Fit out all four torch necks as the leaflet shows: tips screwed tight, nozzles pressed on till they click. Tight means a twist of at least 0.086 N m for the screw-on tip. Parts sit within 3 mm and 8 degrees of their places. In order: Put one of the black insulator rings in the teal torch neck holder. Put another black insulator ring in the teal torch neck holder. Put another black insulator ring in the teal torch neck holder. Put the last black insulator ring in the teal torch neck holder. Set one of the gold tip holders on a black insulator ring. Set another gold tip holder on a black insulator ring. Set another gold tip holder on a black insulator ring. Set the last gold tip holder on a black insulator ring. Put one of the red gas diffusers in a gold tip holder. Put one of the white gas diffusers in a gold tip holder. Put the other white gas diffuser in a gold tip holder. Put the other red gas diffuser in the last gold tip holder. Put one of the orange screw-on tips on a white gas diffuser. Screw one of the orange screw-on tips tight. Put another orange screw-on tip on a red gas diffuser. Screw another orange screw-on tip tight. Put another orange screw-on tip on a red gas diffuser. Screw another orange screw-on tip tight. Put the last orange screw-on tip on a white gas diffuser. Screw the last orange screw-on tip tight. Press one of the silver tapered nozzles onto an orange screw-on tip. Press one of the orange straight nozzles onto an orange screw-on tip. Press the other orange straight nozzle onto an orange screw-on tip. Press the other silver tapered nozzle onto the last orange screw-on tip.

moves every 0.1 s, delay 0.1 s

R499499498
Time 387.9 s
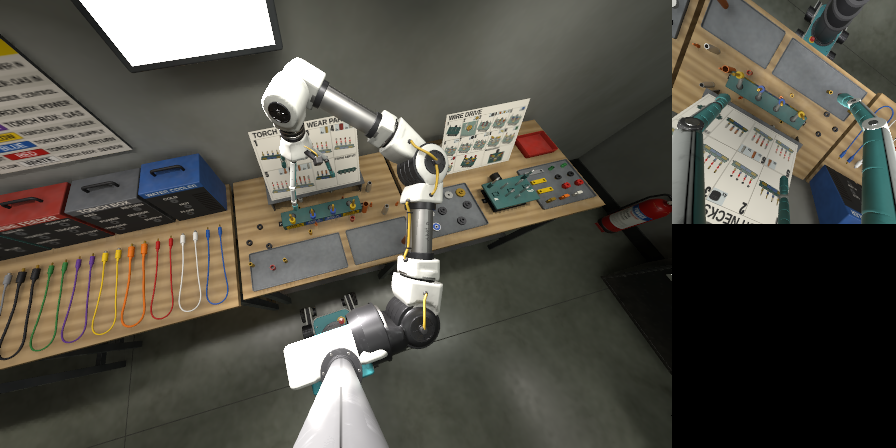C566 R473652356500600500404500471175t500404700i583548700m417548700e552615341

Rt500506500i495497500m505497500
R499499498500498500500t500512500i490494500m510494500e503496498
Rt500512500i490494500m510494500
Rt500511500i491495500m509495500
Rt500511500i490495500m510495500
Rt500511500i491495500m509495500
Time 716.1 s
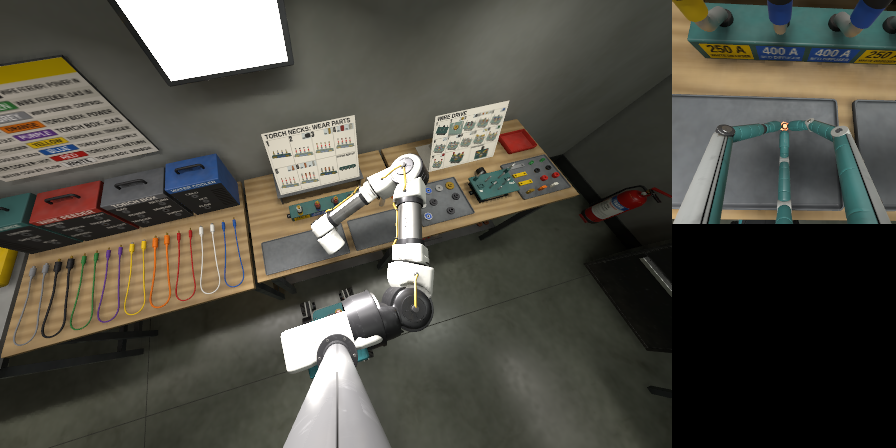C566 R487763351490590543596520481009t500488699i511507699m493504698e555642355

Rt500494500i506503500m492504501
Ri505502500m492504501
Rt500496501
Ri501500500
hold
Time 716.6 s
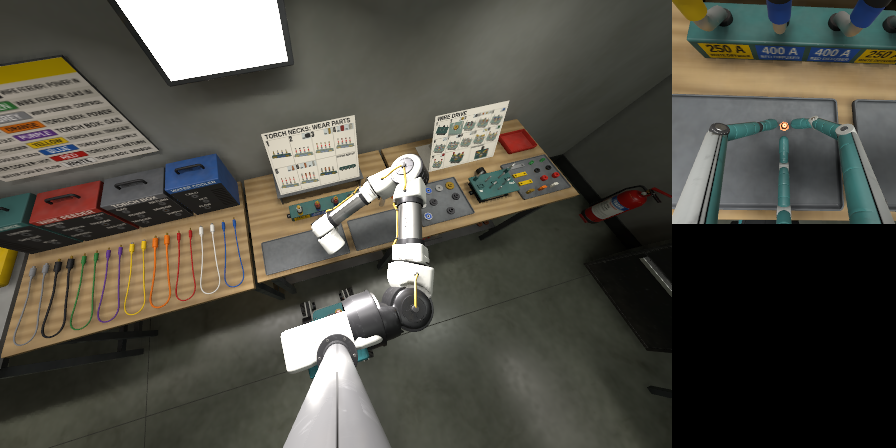C566 R487763351490590543596520481024t500481700i516510699m484509699e555642355

hold
R499492499t500497500i503501501m497502501
R499484499
R499475499i502501500
R499471499m499501500e512477496
R499475499498499499500e510478495
R499483500495497497500e509482495
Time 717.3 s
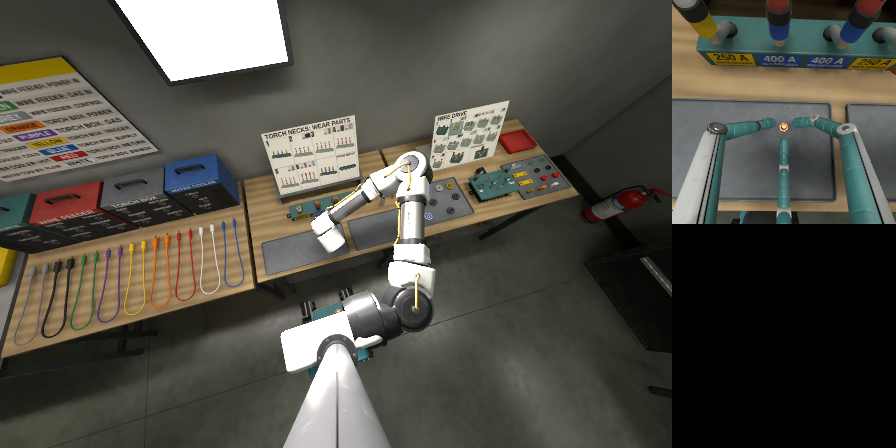C566 R487756352490590543596520481030t500478700i519511699m481511700e557636354

R499492502490495495500e512486495
R499495504487493494500e517494495
R498497504484491493500e523504497
R498497504483490493500
R498498505482490494500
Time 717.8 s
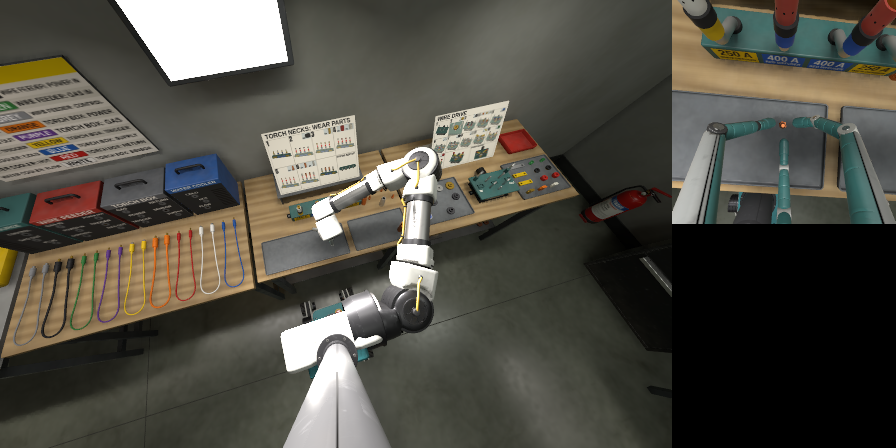C566 R487753352494596527599510487031t500478700i519511699m481511700e563634353

R498499505483490495500
R497499504485492496500
R498499503488493497500
R498499501491495498500
R499500500494496498500
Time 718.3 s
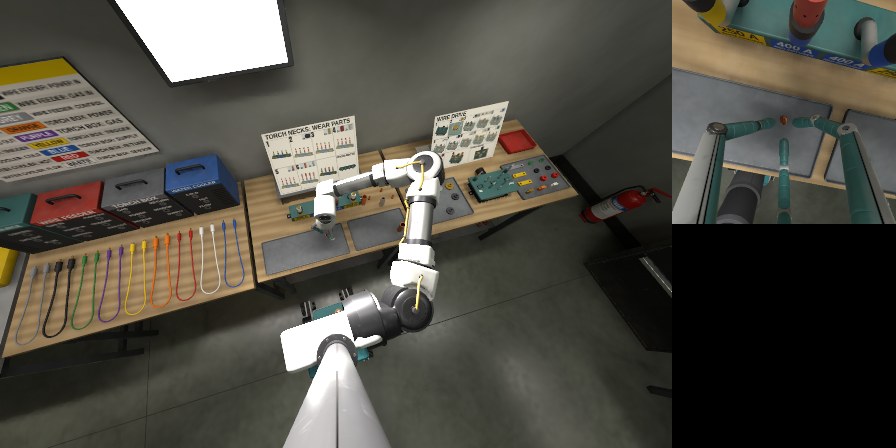C566 R487754353499600503600501499031t500478700i519511699m481511700e565638353

R499500499496498499500
hold
R499499499
hold
hold
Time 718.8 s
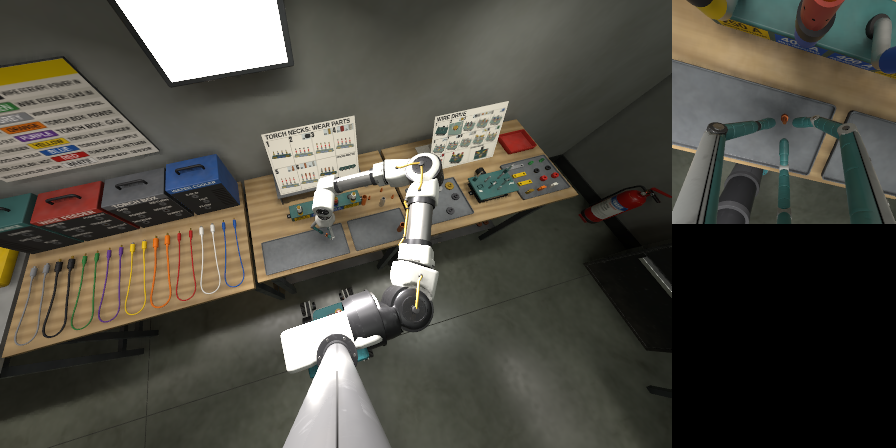C566 R487754353500600500600500501031t500478700i519511699m481511700e565639353

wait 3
R499503500501503500500
R499509501501505500500
R499516501500506500500
R499521500
R499522499
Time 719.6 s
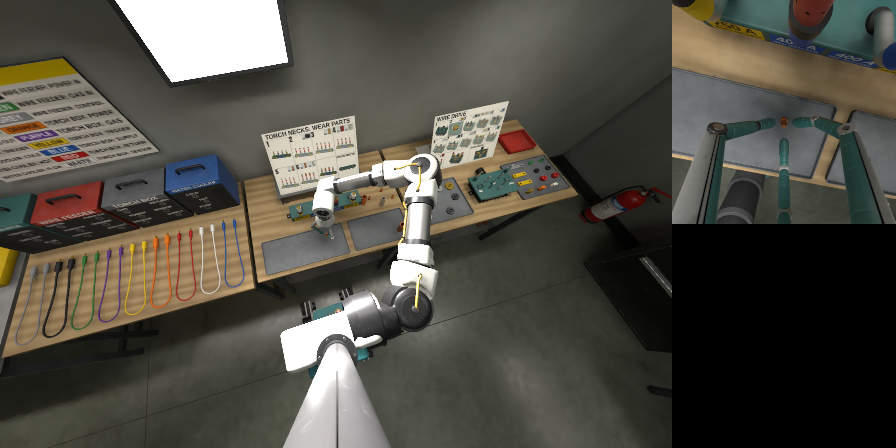C566 R487760353500600500600500495031t500478700i519511699m481511700e563642353

R499520499
R499516499
R499511499t500503500i498499500m503498500
R499507499t500506500i496498500m505497500
Ri496498500
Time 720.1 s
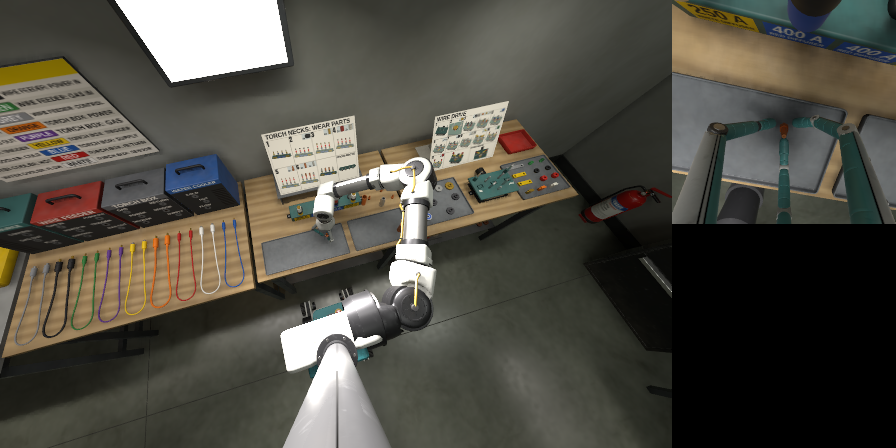C566 R486766353500600500600500495023t500483700i516509699m485509700e562646354

Rt500506500i496498500m505497500
Rt500506500i496498500m505497500
Rt500506500i496498500m505497500
Rt500506500i496498500m505497500
Rt500500499i496498500m501499499
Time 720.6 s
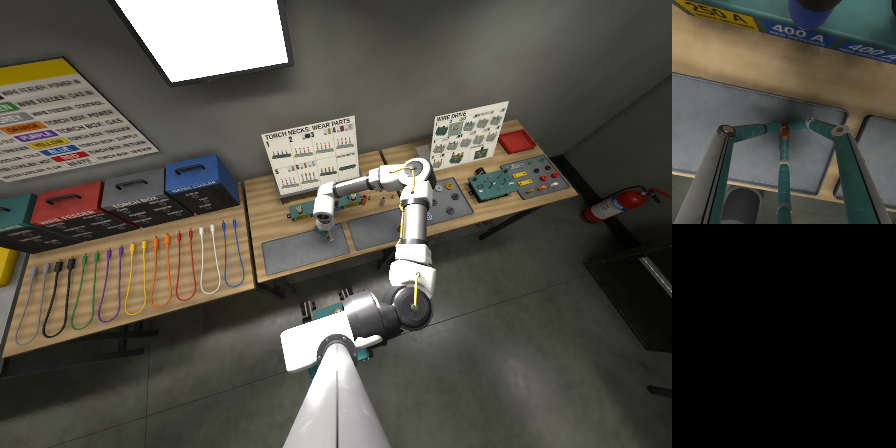C566 R486766353500600500600500495011t500490700i511507700m489507700e562646354

R500500499t500503498i498498499m504497498
R500496499t500508497i493495497m509494496
R500489498t500512496i489493495m514492495
R498477500501494500500t500512496i487492494m515491494
R495465501501483500500i486492494e503480497
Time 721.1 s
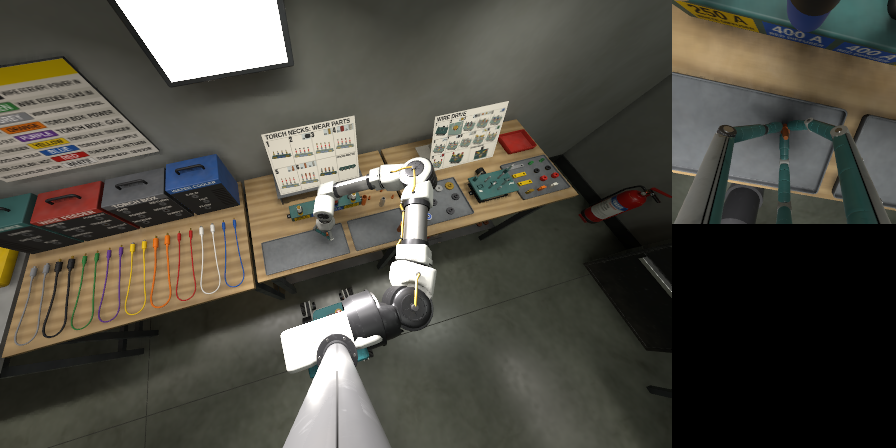C566 R486762353499600500600501498009t500491699i510506699m491506699e563645354

R490457505500468499500
R485454508500454499500
R480458511500444499500
R478462513500440500500
R478466513500438500500e490493500
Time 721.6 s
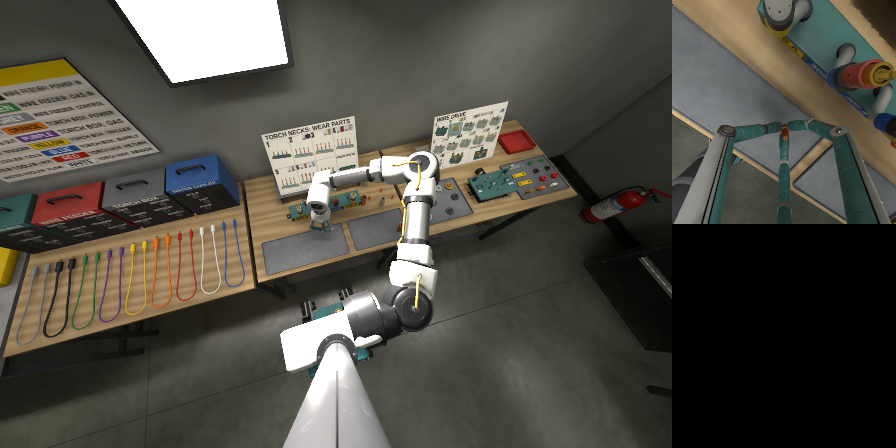C566 R480746358500600500578500563009t500491699i510506699m491506699e561637353

R478469513500438500500e490493500
R478471513500437500500
R477471514500438500500
R476472514500438500500
R475473514500438500500e482498502
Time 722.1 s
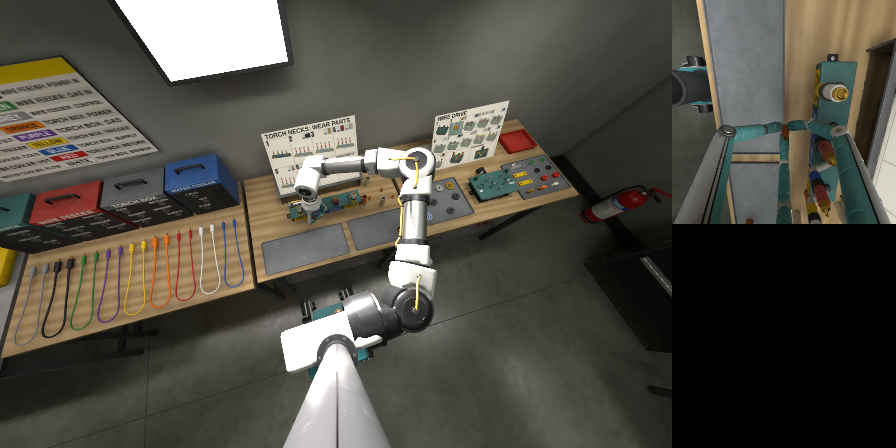C566 R471732364500600500499500600009t500491699i510506699m491506699e556634354

R474474516500438500500
R472473517501440500500
R471475517501446500500
R472478516501453500500
R476485514500464500500
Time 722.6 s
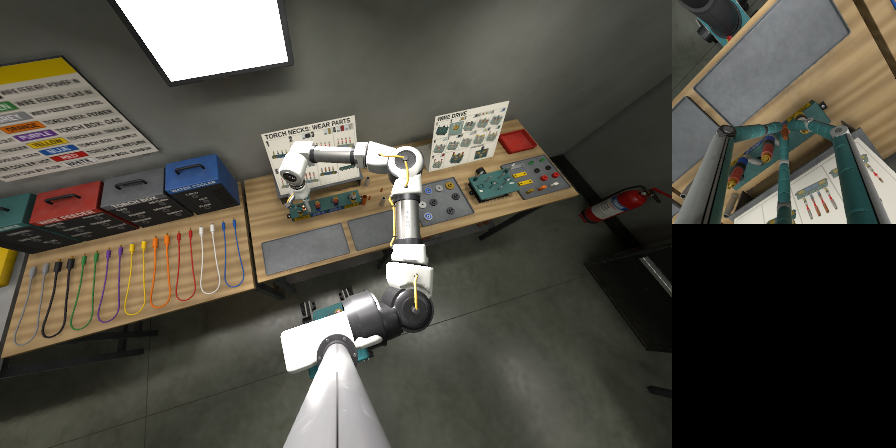C566 R460723371500600500432500573008t500491699i510506699m491506699e546634354

R482492510500475500500
R489498506500485500500
hold
R497499500
hold
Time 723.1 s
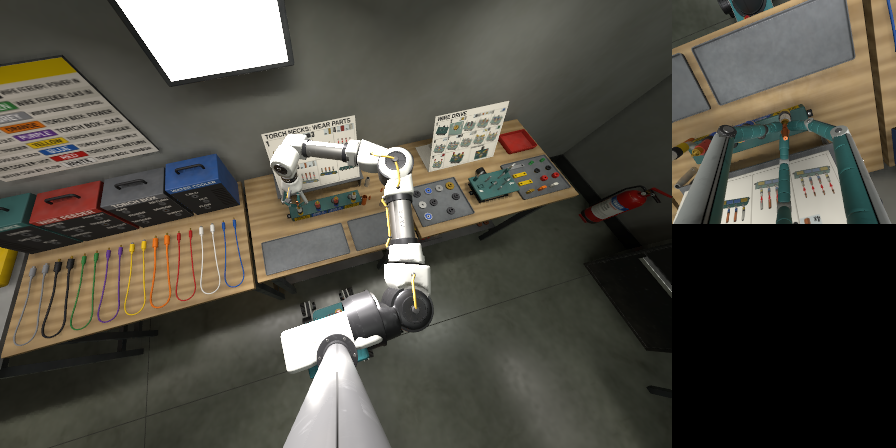C566 R456722374500600499417500555008t500491699i510506699m491506699e542635355

hold
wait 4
R500503499499500500500
R500507500497500501500i486493494m514490494
R500510500
R499509500497500500500
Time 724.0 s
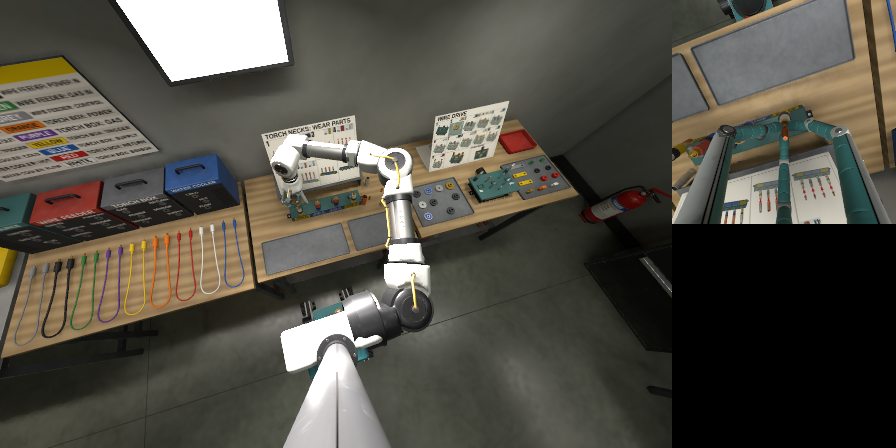C566 R456724374499600497417501555008t500491699i510506699m490505699e542637355

R499507499499500500500
R499506498
hold
hold
hold
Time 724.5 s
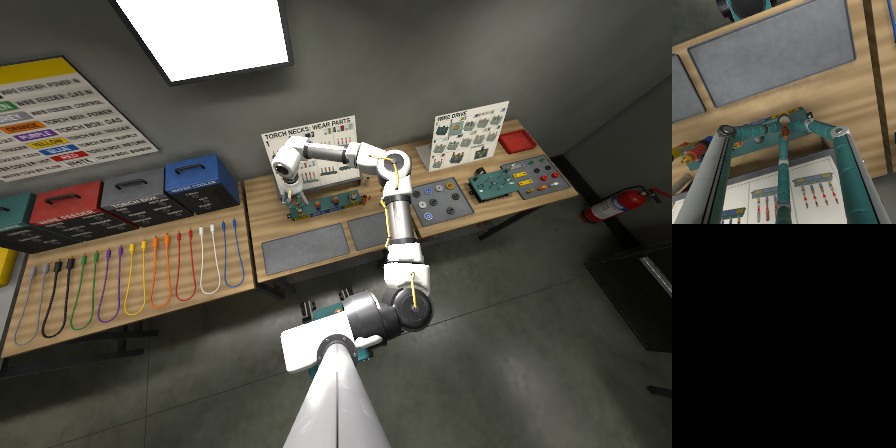C566 R456726375499600496417501555008t500491699i510507699m490505699e542638356

R500502499500515500500e501499500
R500502498500532500500
R500501498500550500500t500511497i487492495m515492494
R500502498500561500500e503493499
R499502498500567500500
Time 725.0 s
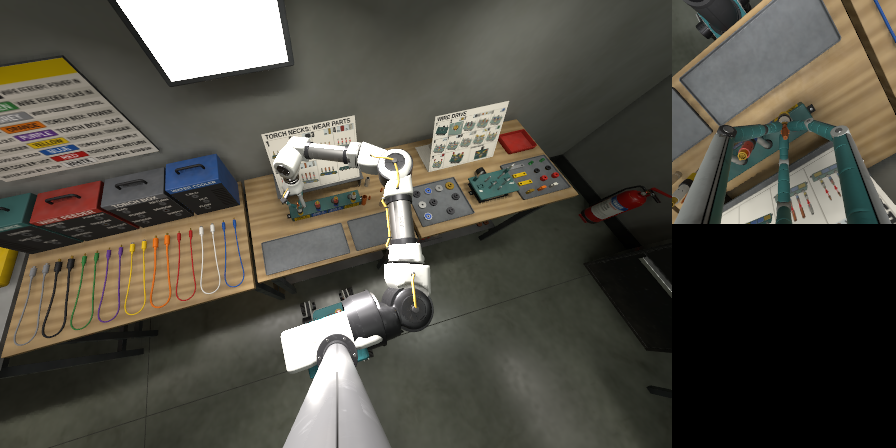C566 R456726374497600497450501587008t500491699i510506699m491506699e543637355

R499502497500569500500
R499502497499569500500e500490498
R498501498499570500500
R498502498500570500500
R498501498500570500500i485494494m513490494
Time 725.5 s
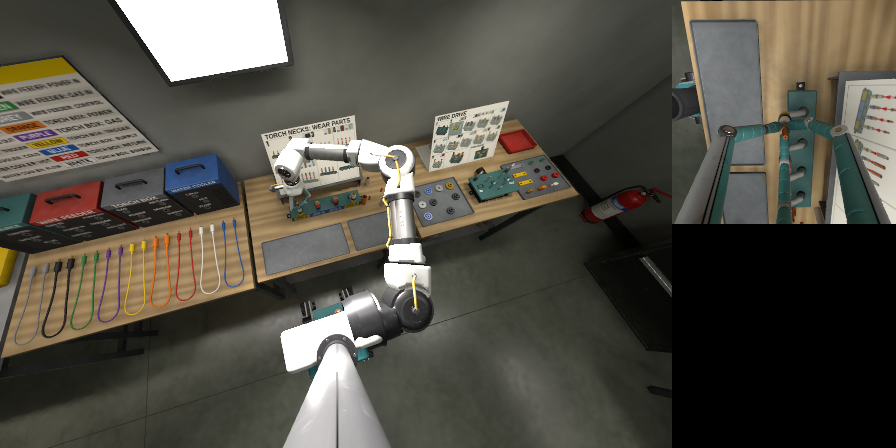C566 R455726374496600500546502589008t500491700i511505699m491506699e542631354

R498502498500570500500
R498502499500570500500e493489497
R498502499500570500500
R498501499500569500500e488486496
R499501499500570500500
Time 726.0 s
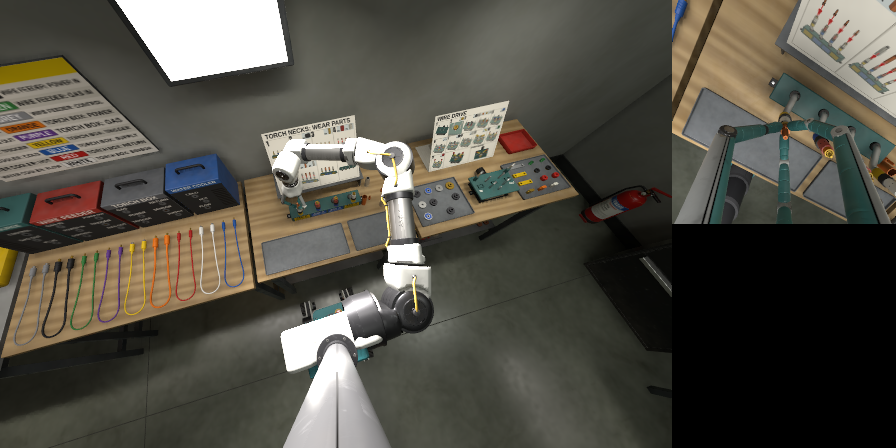C566 R455726375498600504600502500008t500491699i510506699m491506699e539626353

R499502500500570500500
R499502499500570499500
R499502500500570499500e487490495
R499502500500570499500e490495497
R500501500500570500500e494502500
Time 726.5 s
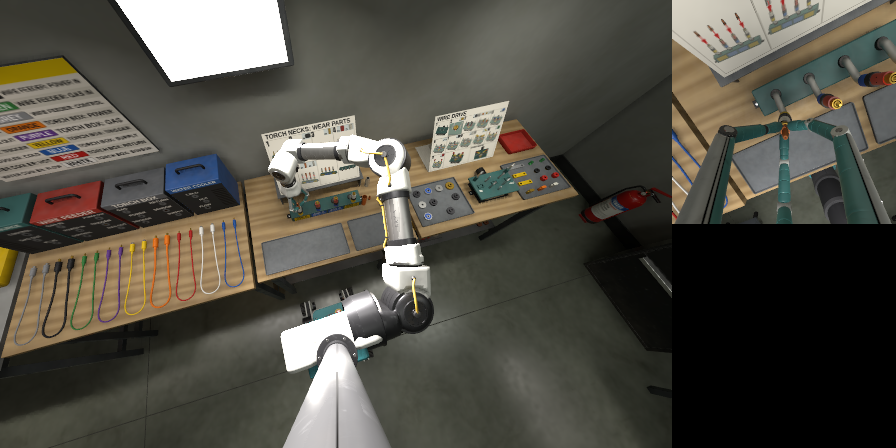C566 R455726375502600503562501421008t500491699i510506699m491506699e534621351

R500501500500570500500
R500502500500569500500e498507502
R500502499500569499500
R500502499500570500500
R501501499500570500500e502505502
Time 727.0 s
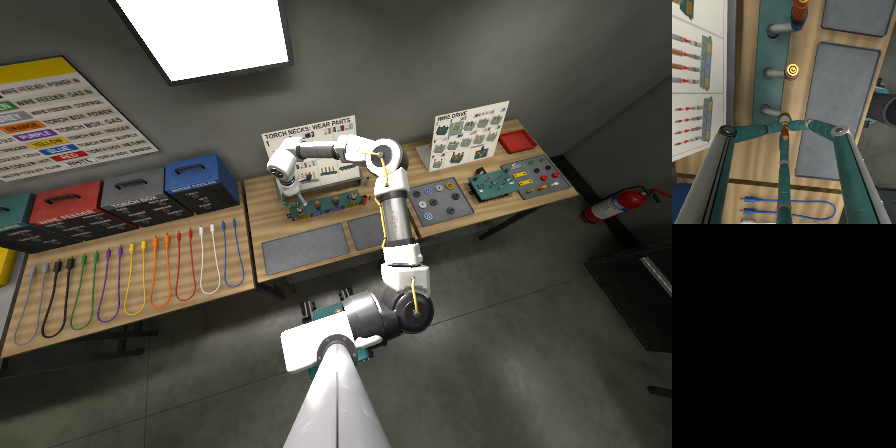C566 R455726375504600500467501406008t500491699i510506699m491506699e532621351

R501501499500570500500
R501502499500570500500
R501502498499569500500
R500501498500563500500
R500502498499554500500t500508497i489495496m510493496
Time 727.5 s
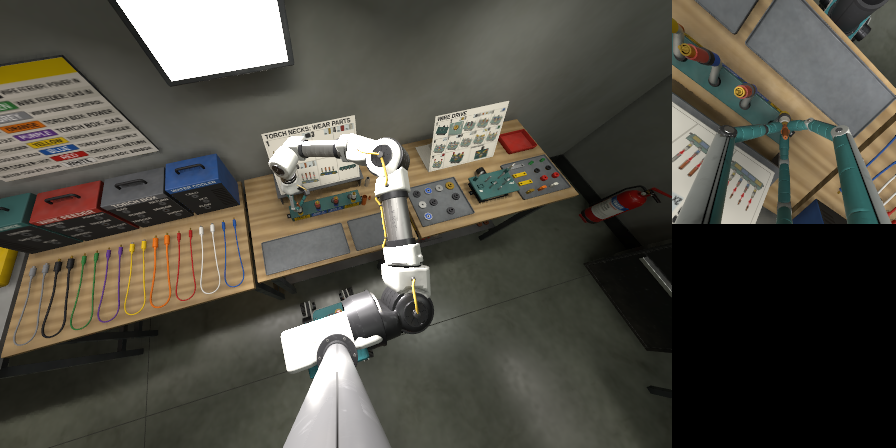C566 R456726375501600497401501483008t500491700i510506699m491506699e533620351

R500501498500538499500t500503499i496498499m503498499
R500501498500522499500t500499500i501500500m500501500
Ri501501500m499501500
R499501498500503500500t500498500i501501500m499500500
Rt500498500i502502500m498500500
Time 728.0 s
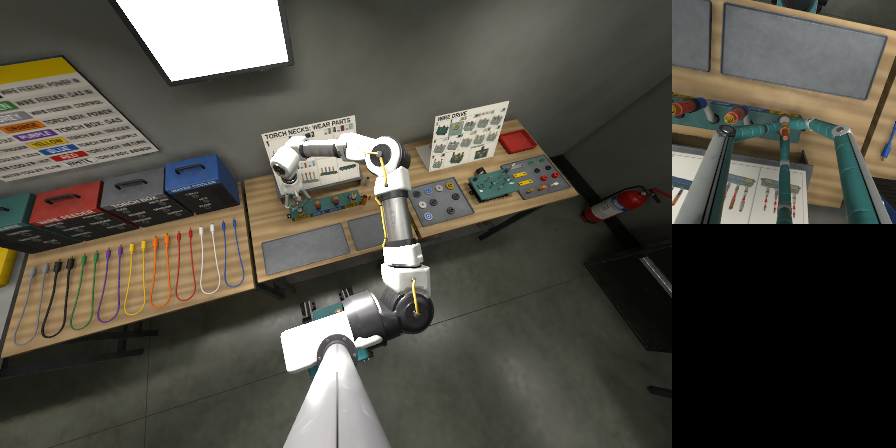C566 R456726375501600496400502509013t500489700i512507699m489507699e533619350

Rt500494500i504502500m496502500
R500499499i503502500m496502500
Ri501500500m498501500
R500499499500492500500i499500500
R499499499500477501500
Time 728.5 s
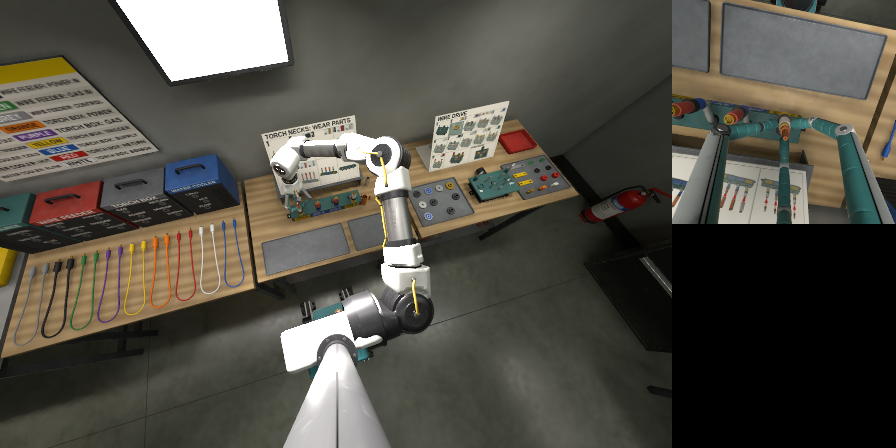C566 R456727375501600496400501505022t500483700i515509699m485509699e533619350

R499499499500459502500
R499499498500445502500
R500499498500436502500
R499499498500432502500
R499498499500431502500
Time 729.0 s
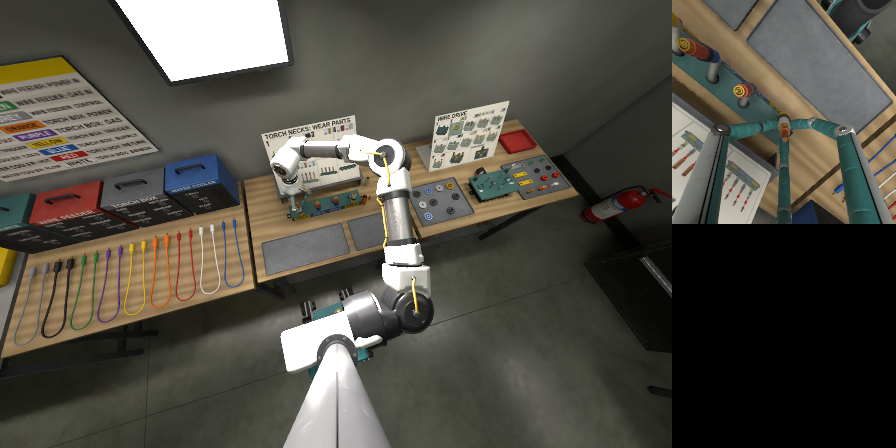C566 R456726375501600497422498437021t500483700i515509699m485509699e536624352

R499499498501430502500
R499498498501430502500
R499499498501430502500e505510503
R499498498501431502500
R499498498501431501500
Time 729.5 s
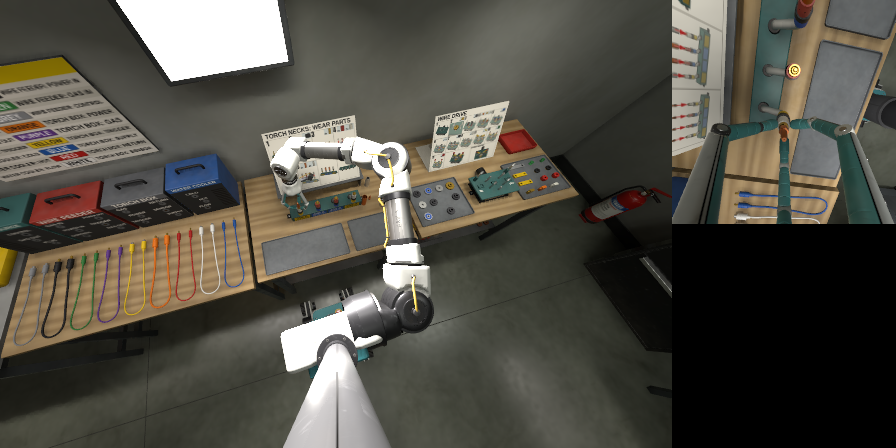C566 R456726374500600498512498401021t500483700i515509699m485509699e538628353

R499499498501431501500
R499499498501430501500
R499499499501430501500
R499499499501430501500e504508502
R499498498501430500500
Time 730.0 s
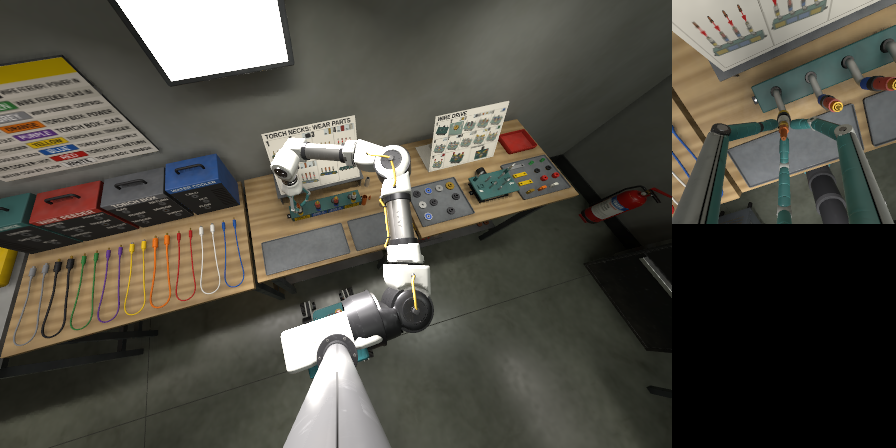C566 R455726374500600500594500466021t500483700i515509699m485509699e540633354

R499498498501430500500
R499499498500431500500
R500499499500431500500
R500499499500431500500
R500499499500430500500e502506501
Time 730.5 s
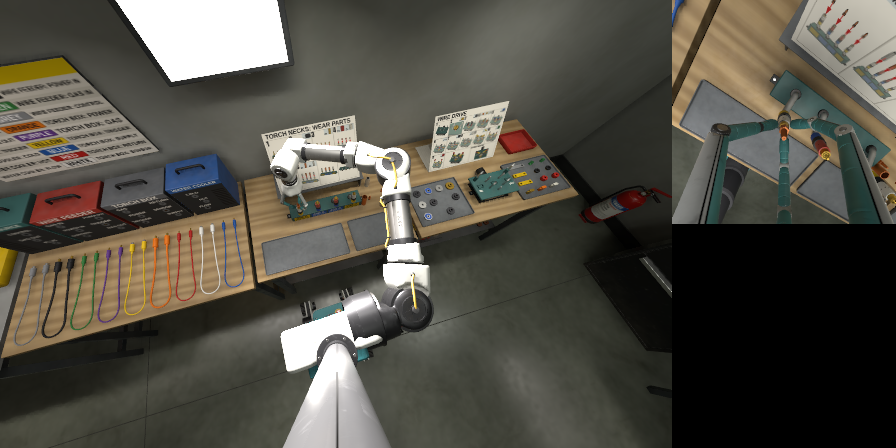C566 R456726374500600500579500561021t500483700i515509699m485509699e541636355

R499499498500430500500
R499499499500430500500
R499499499500430500500
R499499499500431500500
R500499499500434500500
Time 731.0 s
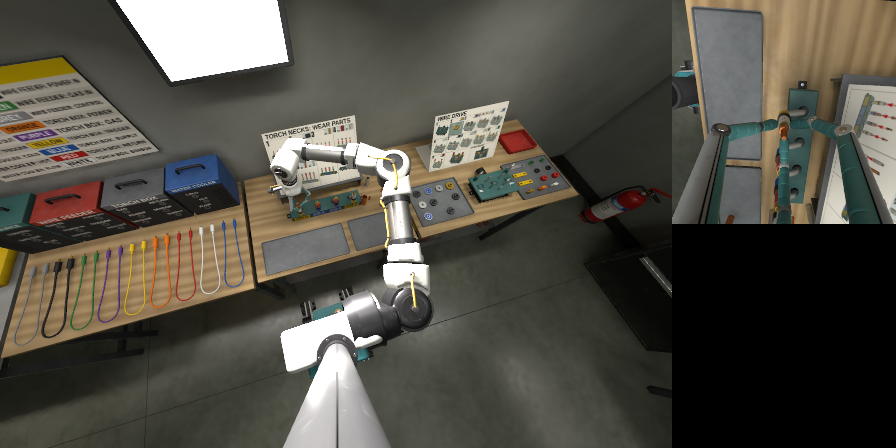C566 R455726374500600500490500600021t500483700i515509699m485509699e541639355

R499499498500441500500
R500499498500454500500t500506499i497498500m504497500
R499499498500471500500t500506499e502501500
R499499499500486500500t500505500i497498500m504497500
Rt500504500i497498500m504498500
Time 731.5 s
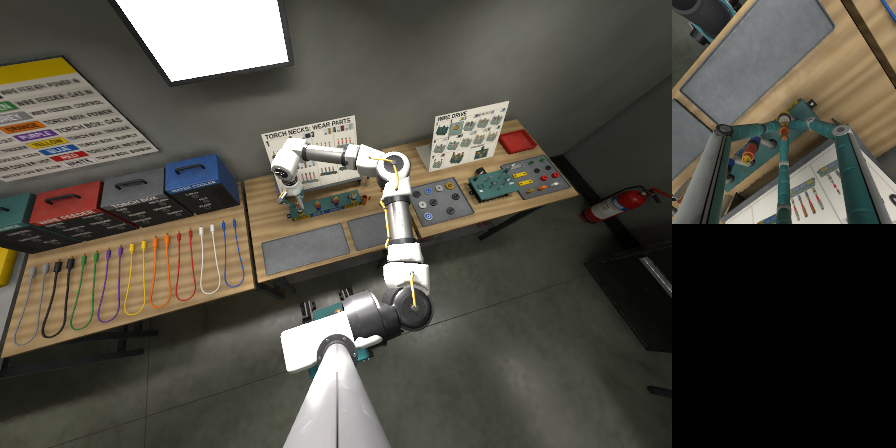C566 R455726374500600500442500582013t500488699i512507699m489506699e542640356

Rt500499500i497498500m504498500
Ri497498501m500501500
Rt500504499i498498499m504498498
Rt500509498i492496497m510495496
R500499498501502500500t500510498i491495496m511494496
R500499499501515500500t500508497
R499499499500531500500
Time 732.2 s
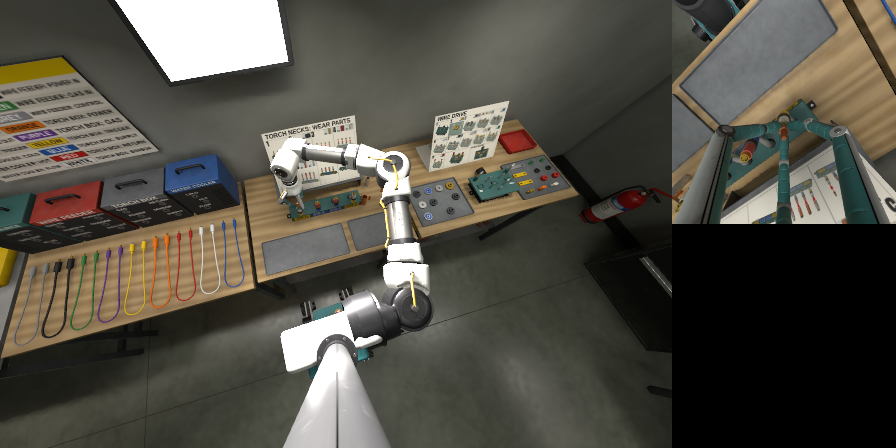C566 R455726374500600500443500582009t500490700i510506699m490506699e541640356

R499499499500549500500
R499499499500560500500i490496496
R499499499500566500500e499493499
R499499499500568500500
R499499499500569500500t500509497i488495495m511492495
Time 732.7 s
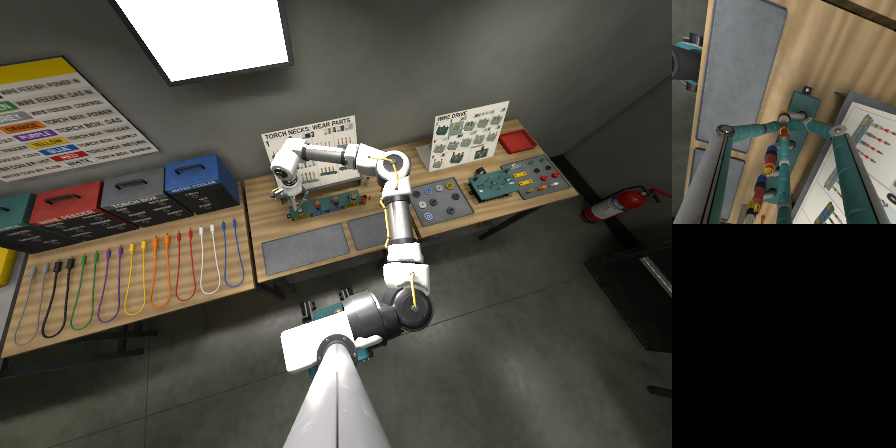C566 R455726374500600500514500599009t500489699i510505699m491506699e541638355

R499499499500569500500t500511497i487494495m512491495
R499499499500569500500t500511496m513491494
R500499499500569500500
R500499499500569500500i487494495e500490498
R500499499500570500500
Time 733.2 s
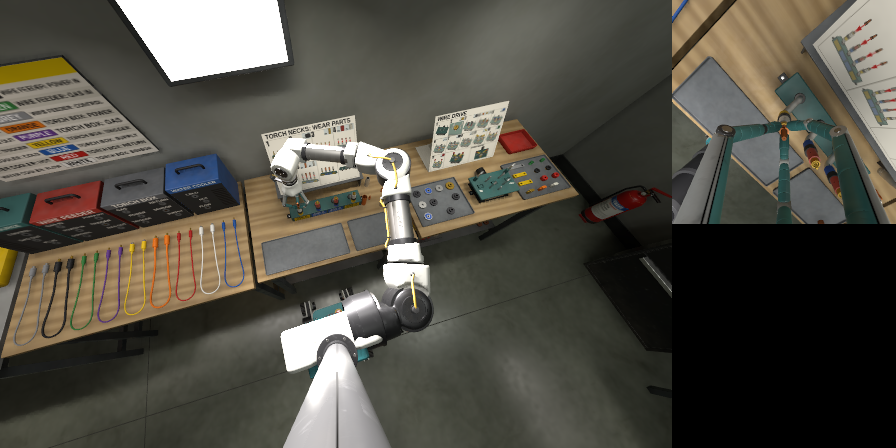C566 R455726374500600500591500542009t500490699i510505699m491506699e541636355

R500498499500570499500
R499498498500569499500
R500499498500569499500
R500499498500569500500
R500499498500569500500
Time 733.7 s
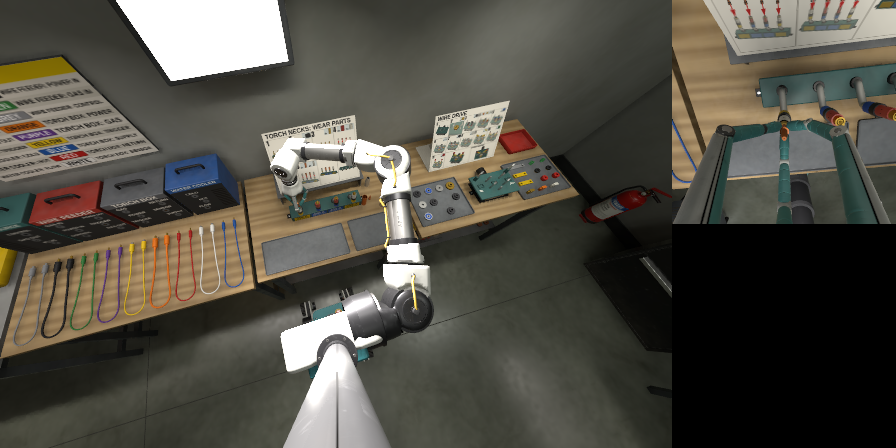C566 R456726374500600500584500446009t500490699i510505699m491506699e540631354

R500499498500569500500e497491498
R500499498500569500500
R499498498500569499500
R499499498500569500500i486495495
R499498498500569500500
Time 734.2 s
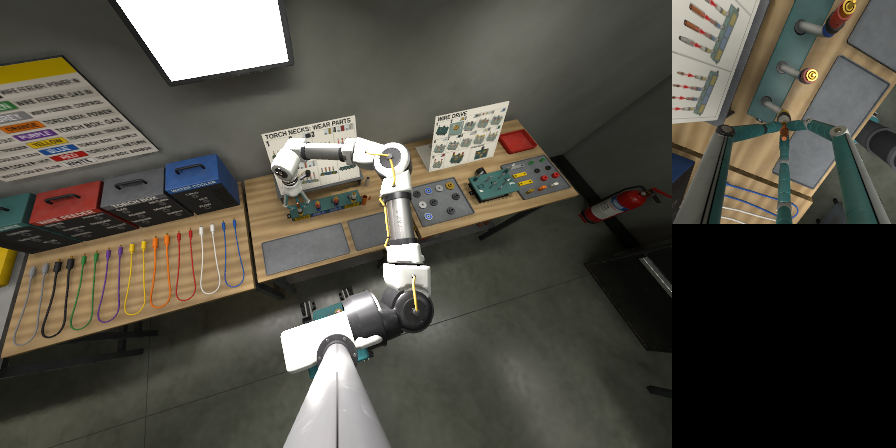C566 R456726374500600500490500400009t500490699i510505699m491506699e538627353

R500498498500570500500e495487496
R499498498500570500500
R499499498500569500500
R499498498500568500500
R499499499500562500500
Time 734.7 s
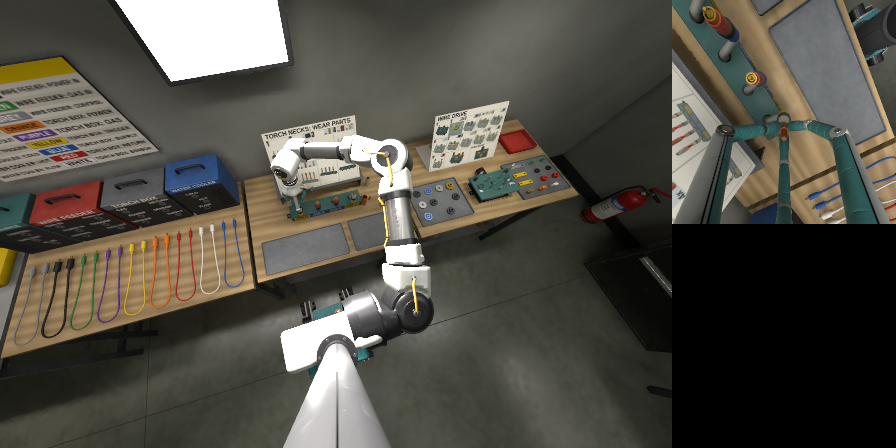C566 R456726374500600500416500446009t500490699i509506699m491506699e536622351

R499498499500554500500t500508497i490496496m510493496
R499498499500537500500t500503499i497499499m503498499
R499498499500521500500t500499500i501500500m499500500
R499499499500509500500t500499500i501501500m499501500
Rt500498500i501501500m498501500
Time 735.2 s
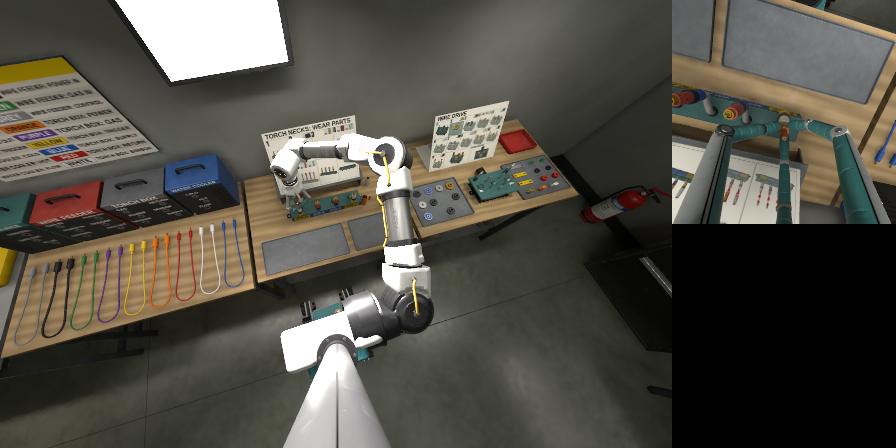C566 R455726374500600500400500504012t500488699i511506699m490507700e534619350

Rt500498500i501502500m498501500
Rt500497500i502502500m497501500
hold
Ri502501500m498501500
R500499498500491500500t500499500
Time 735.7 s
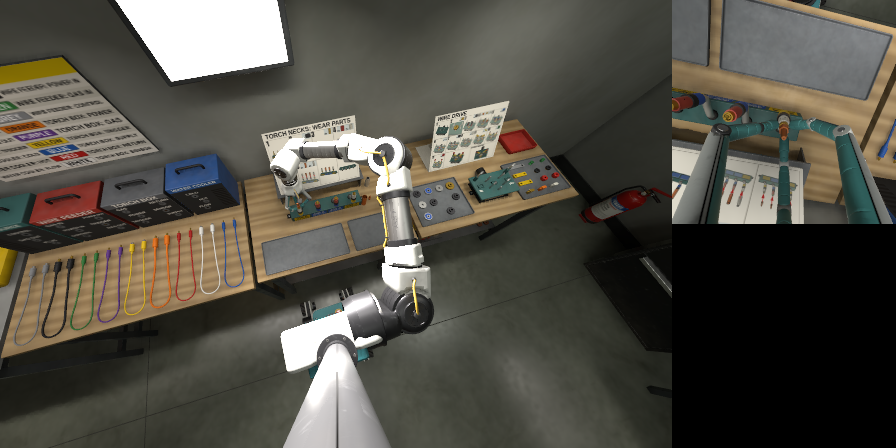C566 R455726375500600500400500505019t500484699i514509699m486508700e534619350

R500499498500477500500i501500500
R500499498500459500500
R499498499500445500500
R499499499500437500500e505511504
R499499499500433500500
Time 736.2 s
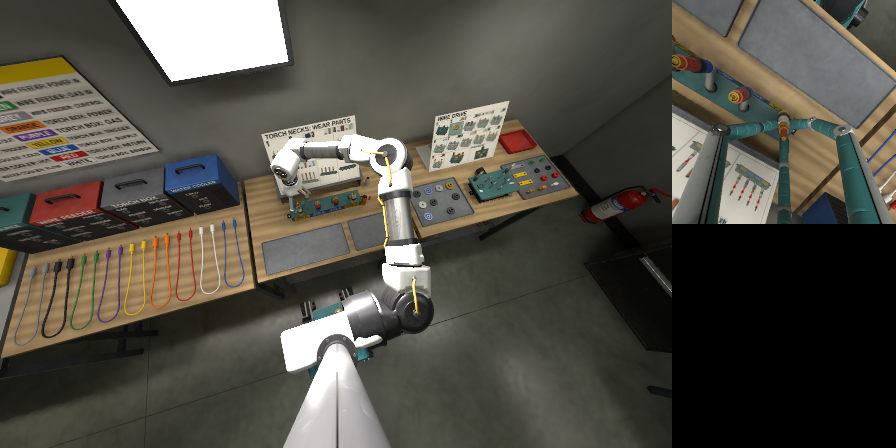C566 R456726374500600500413500451020t500484699i514508699m486509700e536623351

R499499498501432500500
R500499498501431500500
R500499499501431500500
R500499499500431500500
R499499499500431499500
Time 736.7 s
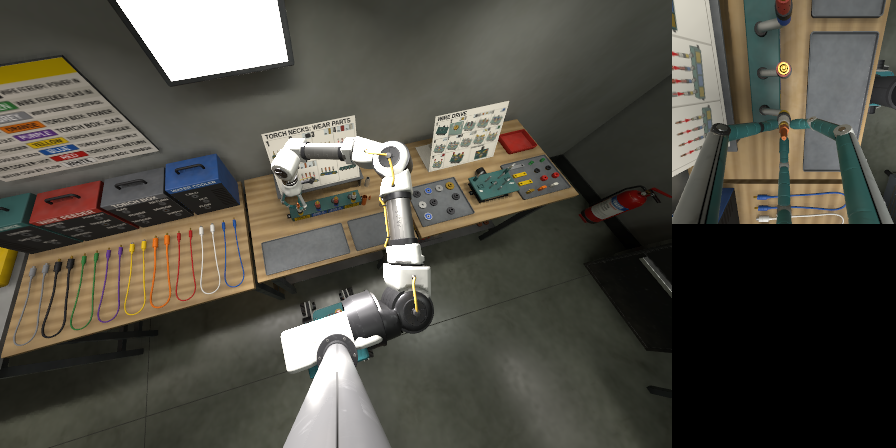C566 R456726374500600500494500400020t500484699i514508699m486509700e538628353

R499499499500431500500
R499499498501431500500e502511503
R500499498500431500500
R500499498501431500500
R499499499500431500500
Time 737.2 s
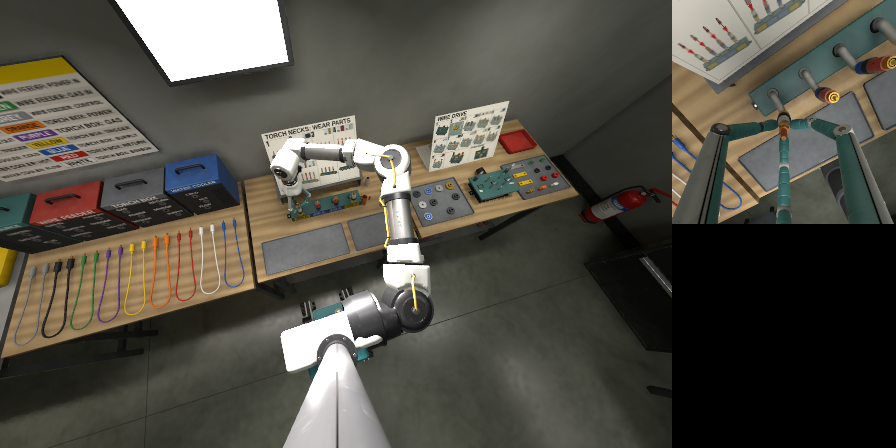C566 R456727374500600500581500441020t500484699i514508699m486509700e540632354

R499499499500431500500e502509502
R499499499500431500500
R499499498500431500500
R499499499500432500500
R500499499500432500500
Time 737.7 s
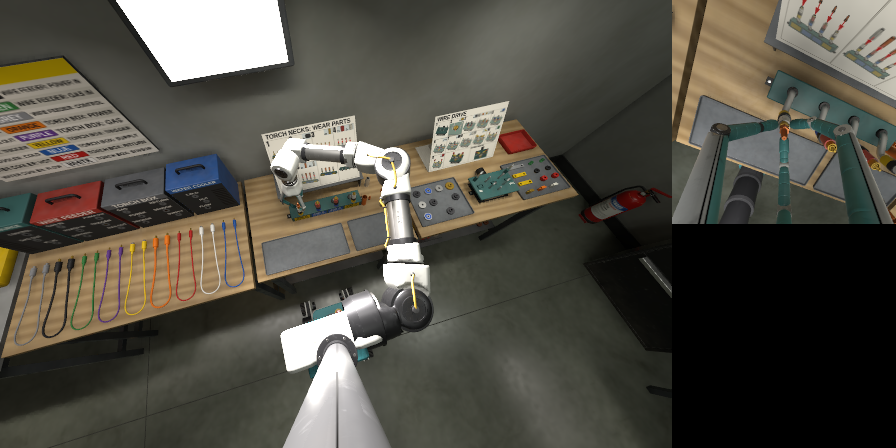C566 R455727375500600500590500544020t500484699i514508699m486509700e540636355

R500499499500431500500e503507501
R499499499500431500500
R499498498500431500500
R499498498500431500500
R500499499500431500500
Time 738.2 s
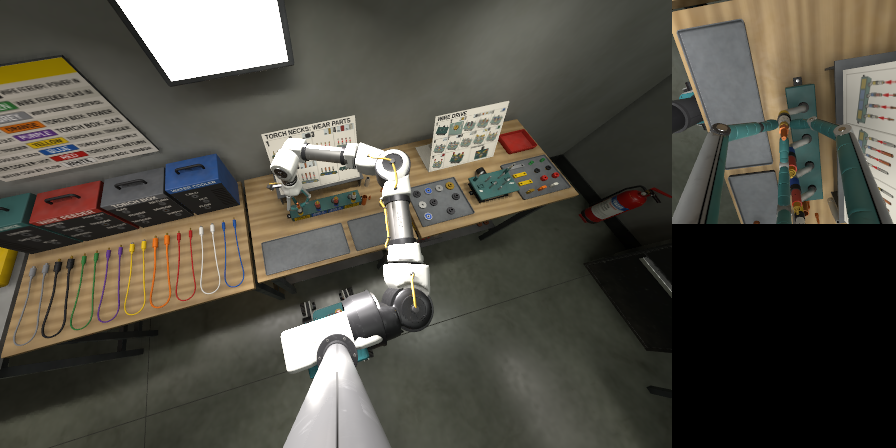C566 R455726374500600500521500598020t500484699i514508699m486509700e541639355

R500500499500435500500e502507501
R499499499500441500500
R499499499500455500500t500504500i496497500m504497500
R499499498500471500500
R500499499500486500500t500504500i496498500m504497500
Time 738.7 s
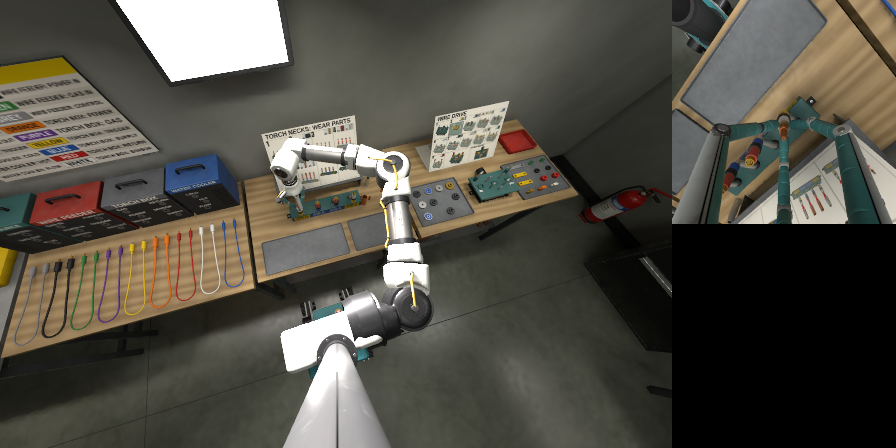C566 R455727374500600500445500583013t500487699i511506699m489506700e541641356

Rt500504500i496498500m505497500
Rt500504500i499500500
Rt500502499i495497498m504498498
Rt500506497i490494495m509495495
Rt500510495i485491493m514492493
R499499498500502500500t500510496i486492494
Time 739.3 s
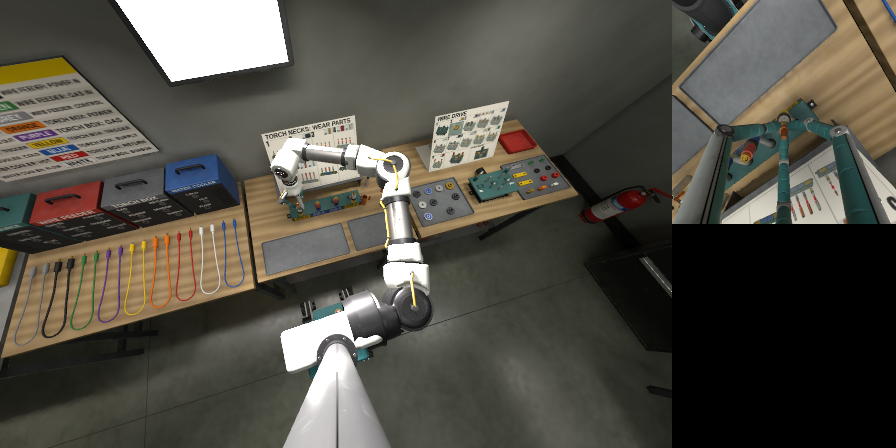C566 R456727374500600500443500582009t500489699i510505699m491505699e542641356

R499498498500515500500
R499498498500531500500
R499498498500549500500t500509497e500493499
R499498498501560500500
R499498498501566500500
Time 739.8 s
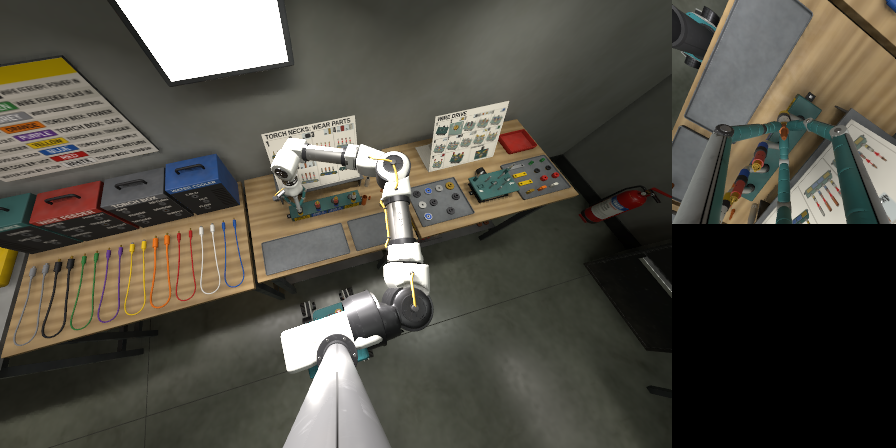C566 R455726374500600500496500600009t500489698i510505699m491506699e541639355

R499498498500568500500
R499499499500569500500
R499498499500569500500
R499498499500569500500e499494499
R499498499500569500500
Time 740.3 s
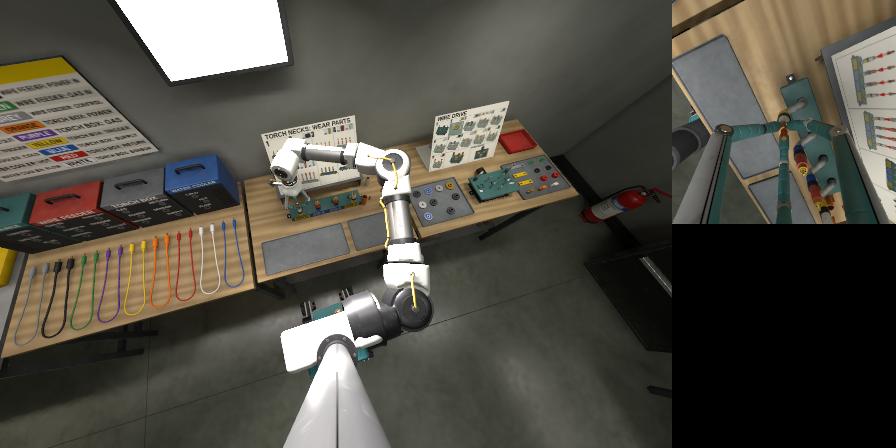C566 R455726374500600500575500566009t500489698i510505699m491506699e541637355

R499499499500569500500
R499499499500569500500
R499498499500569500500i486494495m512491495e498490498
R499498499500569500500
R499498499501569500500
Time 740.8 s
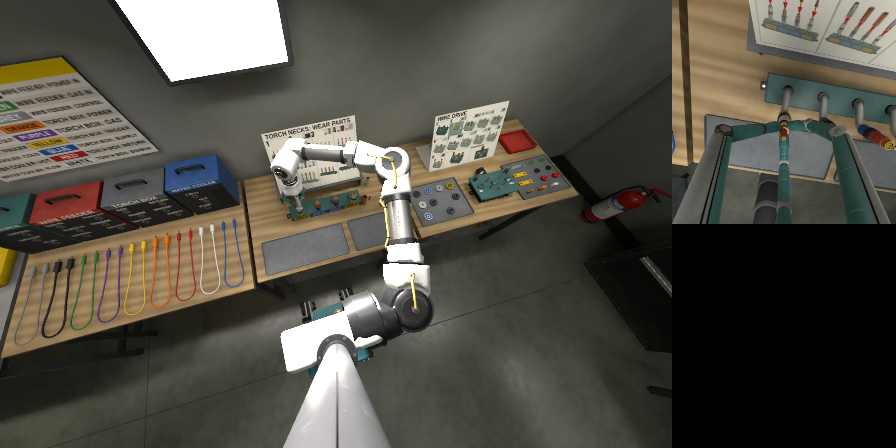C566 R455727374500600500593500463009t500489698i509506699m491505699e540633354

R500499498500569500500
R500499499500569500500
R499499499500569500500
R499499499500569499500e495489497
R499498498500569499500
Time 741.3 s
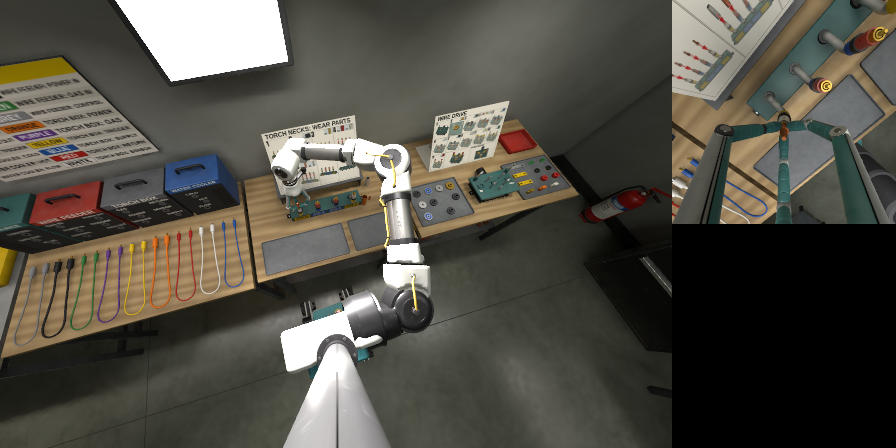C566 R455727374500600500529500404009t500489698i509506699m491505699e539630353

R499498498500569500500
R500499498500569500500
R500499499500569500500
R500498499500569500500
R499498499500569500500
